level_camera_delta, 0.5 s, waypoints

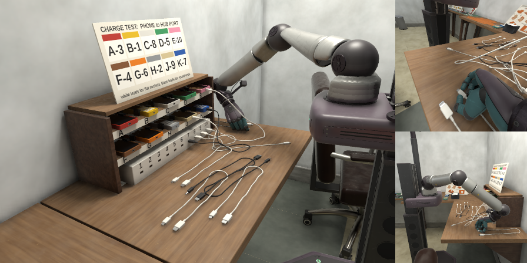R 195 482 1205, 45 89 3, 5 0 -100, 5, tips 18 32 106, 18 61 108, 7 43 74, -10 41 66, -21 39 60. Base. Camera 479, -2 37 93, 100 5 0

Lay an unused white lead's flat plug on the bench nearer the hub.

R500501500500500500495t500507497i501493497m500500497r500500497l501500497
